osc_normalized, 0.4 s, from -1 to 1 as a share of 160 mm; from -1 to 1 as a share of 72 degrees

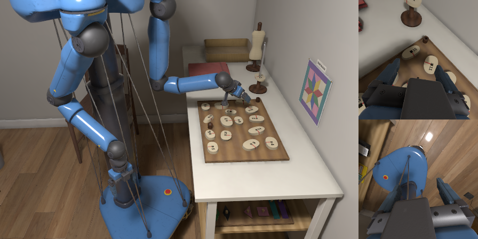R 92 -216 692, 0 0 -100, -27 -96 0, 94. L 389 446 895, 21 67 -71, 95 -30 0, 94. Base. Camera 758 -839 1683, -41 70 -58, 87 49 -3

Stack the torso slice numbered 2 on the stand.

[0.000, 0.000, 0.000, 0.000, 0.000, 0.000, -1.00, -0.147, -0.664, -0.086, -0.003, -0.002, -0.327, -0.99, 0.000, 0.000, 0.000]
